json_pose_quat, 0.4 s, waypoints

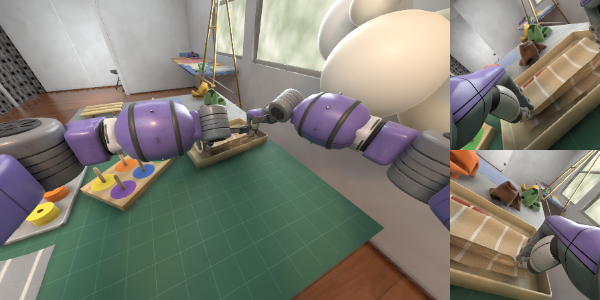R 756 -103 44, 23 8 -97, 92 32 24, 0, tips 15 41 125, 22 48 125, 4 50 127, -12 46 122. L 658 62 44, 23 8 -97, -91 -34 -24, 0, tips 13 -40 125, 22 -49 125, 7 -50 126, -12 -47 122. Base. Head 0 37. Camera 219 0 361, 80 0 -60, 0 -100 0
{"right": {"position": [0.756, -0.103, 0.044], "rotation": [0.070, 0.573, 0.811, 0.098], "gripper": 0.000, "thumb": [0.015, 0.041, 0.125], "index": [0.022, 0.048, 0.125], "middle": [0.004, 0.050, 0.127], "ring": [-0.012, 0.046, 0.122]}, "left": {"position": [0.658, 0.062, 0.044], "rotation": [0.101, -0.815, 0.566, -0.070], "gripper": 0.000, "thumb": [0.013, -0.040, 0.125], "index": [0.022, -0.049, 0.125], "middle": [0.007, -0.050, 0.126], "ring": [-0.012, -0.047, 0.122]}, "base": [0.000, 0.000, 0.000], "head": [0.000, 0.649]}

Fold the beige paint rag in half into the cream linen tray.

{"right": {"position": [0.754, -0.104, 0.045], "rotation": [0.070, 0.576, 0.809, 0.098], "thumb": [0.020, 0.078, 0.104], "index": [0.018, 0.026, 0.113], "middle": [0.006, 0.036, 0.118]}, "left": {"position": [0.656, 0.061, 0.045], "rotation": [0.098, -0.816, 0.566, -0.067], "thumb": [0.020, -0.079, 0.105], "index": [0.018, -0.026, 0.114], "middle": [0.005, -0.040, 0.120], "ring": [-0.012, -0.048, 0.122]}, "head": [0.002, 0.649]}
